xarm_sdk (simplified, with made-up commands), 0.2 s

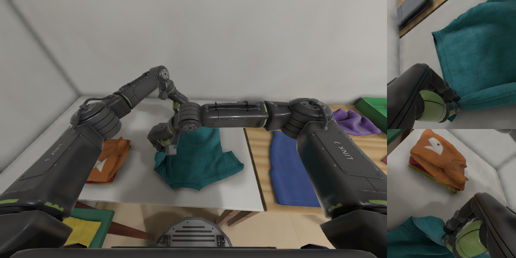R 391 127 852, 2 6 -100, 26 96 7, 0, tips 16 34 123, 21 48 125, 5 46 125, -13 47 122, -28 49 109. L 617 76 822, -2 20 -98, -11 97 20, 0, tips 14 -39 125, 21 -52 126, 3 -51 126, -13 -47 121, -28 -49 109. Base. Camera 102 1 1297, 66 0 -75, 0 -100 0
right.set_servo_cartesian([390.9, 126.9, 852.2, 176.2, 0.0, 164.6])
right.set_gripper_position(0)
right.move_thumb(15.7, 33.8, 123.0)
right.move_index(20.9, 47.7, 124.7)
right.move_middle(5.4, 45.7, 124.8)
right.move_ring(-12.8, 46.9, 122.0)
right.move_little(-28.0, 48.8, 109.3)
left.set_servo_cartesian([616.8, 76.2, 822.3, 168.5, 0.2, -173.4])
left.set_gripper_position(0)
left.move_thumb(13.9, -38.7, 125.3)
left.move_index(21.2, -51.7, 126.1)
left.move_middle(2.8, -51.3, 126.0)
left.move_ring(-12.7, -46.8, 121.4)
left.move_little(-27.9, -48.5, 109.1)
base.move(0.0, 0.0, 0.0)

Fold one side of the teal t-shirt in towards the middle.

right.set_servo_cartesian([388.9, 109.7, 852.3, 174.8, -0.4, 166.6])
right.move_thumb(19.2, 66.3, 108.2)
right.move_index(18.5, 27.8, 114.1)
right.move_middle(4.9, 36.4, 119.2)
right.move_little(-27.9, 48.8, 109.3)
left.set_servo_cartesian([616.1, 71.0, 821.1, 166.5, -0.1, -173.9])
left.move_thumb(19.9, -78.7, 103.9)
left.move_index(18.8, -28.9, 115.1)
left.move_middle(4.7, -40.1, 120.1)
left.move_ring(-12.7, -47.4, 121.1)
